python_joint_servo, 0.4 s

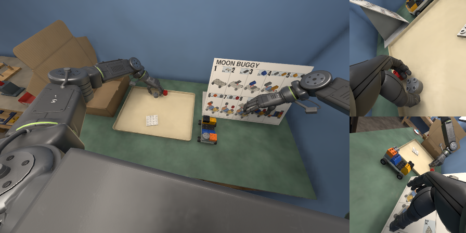R joints 91 61 -106 86 130 -67 -85, 489 -282 129, 0 0 -100, -11 99 0, 80, tips 13 -7 104, 18 85 106, 3 85 106, -11 86 102, -23 83 88. L joints 75 41 -98 56 131 -59 -86, 580 248 30, 0 0 -100, -13 99 0, 44, tips 12 -11 104, 20 -67 105, 6 -68 105, -8 -34 55, -18 -33 50. Torso joints 728. Camera 121 15 582, 50 12 -86, 23 -97 0
right.servo_j([1.595, 1.073, -1.858, 1.508, 2.264, -1.168, -1.481])
right.gripper.move(0.080)
right.move_thumb(0.013, -0.007, 0.104)
right.move_index(0.018, 0.085, 0.106)
right.move_middle(0.003, 0.085, 0.106)
right.move_ring(-0.011, 0.086, 0.102)
right.move_little(-0.023, 0.083, 0.088)
left.servo_j([1.301, 0.720, -1.717, 0.981, 2.282, -1.027, -1.495])
left.gripper.move(0.044)
left.move_thumb(0.012, -0.011, 0.104)
left.move_index(0.020, -0.067, 0.105)
left.move_middle(0.006, -0.068, 0.105)
left.move_ring(-0.008, -0.034, 0.055)
left.move_little(-0.018, -0.033, 0.050)
torso.move(0.728)

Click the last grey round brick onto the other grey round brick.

right.move_thumb(0.013, -0.007, 0.105)
right.move_index(0.018, 0.086, 0.105)
right.move_middle(0.003, 0.086, 0.106)
right.move_little(-0.023, 0.085, 0.087)
left.servo_j([1.283, 0.711, -1.711, 0.966, 2.281, -1.020, -1.508])
left.gripper.move(0.031)
left.move_thumb(0.012, -0.017, 0.104)
left.move_index(0.020, -0.060, 0.105)
left.move_middle(0.006, -0.060, 0.105)
left.move_ring(-0.008, -0.034, 0.054)
left.move_little(-0.017, -0.033, 0.050)
